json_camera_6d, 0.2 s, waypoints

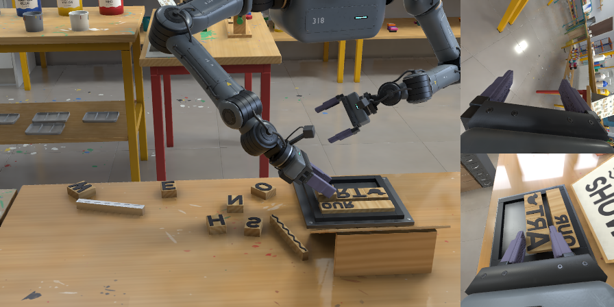R 232 77 1544, 79 54 28, 5 41 -91, 49. L 291 -89 1945, -86 42 28, -34 -89 29, 94. Base. Camera 760, -1 -91 -41
{"right": {"position": [0.232, 0.077, 1.544], "rotation": [0.609, -0.735, -0.298, 0.048, 0.409, -0.912], "gripper": 0.049}, "left": {"position": [0.291, -0.089, 1.945], "rotation": [-0.374, -0.159, -0.914, -0.339, -0.894, 0.294], "gripper": 0.094}, "base": [0.000, 0.000, 0.000]}

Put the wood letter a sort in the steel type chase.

{"right": {"position": [0.233, 0.080, 1.546], "rotation": [0.608, -0.736, -0.298, 0.047, 0.408, -0.912], "gripper": 0.039}, "left": {"position": [0.291, -0.088, 1.945], "rotation": [-0.373, -0.159, -0.914, -0.339, -0.894, 0.294], "gripper": 0.094}, "base": [0.000, 0.000, 0.000]}
